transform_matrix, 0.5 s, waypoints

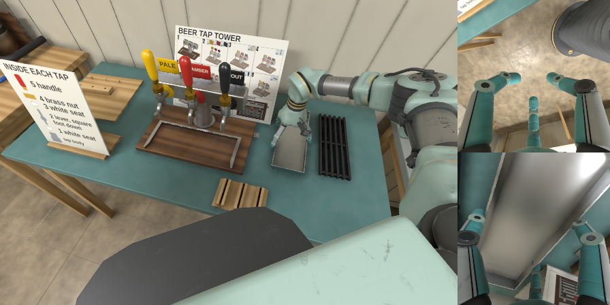R 527 -401 17, 0 0 -100, 57 82 0, 130, tips 0 -87 144, 57 37 150, -53 37 148. L 376 358 390, 0 0 -100, -47 -88 0, 50, tips 0 33 147, 28 -17 146, -28 -17 147. Base. Head -19 54. Camera 94 -24 650, 55 -19 -81, -33 -95 0
right matrix: -0.821 0.571 0.000 0.527 0.571 0.821 0.002 -0.401 0.001 0.002 -1.000 0.017; gripper: 0.130; thumb: 0.000 -0.087 0.144; index: 0.057 0.037 0.150; middle: -0.053 0.037 0.148
left matrix: 0.883 -0.470 -0.003 0.376 -0.470 -0.883 -0.003 0.358 -0.001 0.004 -1.000 0.390; gripper: 0.050; thumb: 0.000 0.033 0.147; index: 0.028 -0.017 0.146; middle: -0.028 -0.017 0.147
base: 0.000 0.000 0.000
head: -0.332 0.945

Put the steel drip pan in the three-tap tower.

right matrix: -0.876 0.482 -0.002 0.493 0.482 0.876 0.004 -0.377 0.003 0.002 -1.000 0.093; gripper: 0.115; thumb: -0.001 -0.060 0.152; index: 0.058 0.020 0.150; middle: -0.048 0.013 0.148
left matrix: 0.883 -0.470 -0.003 0.376 -0.470 -0.883 -0.004 0.358 -0.001 0.005 -1.000 0.390; thumb: 0.000 0.033 0.146; middle: -0.028 -0.017 0.146
head: -0.329 0.944
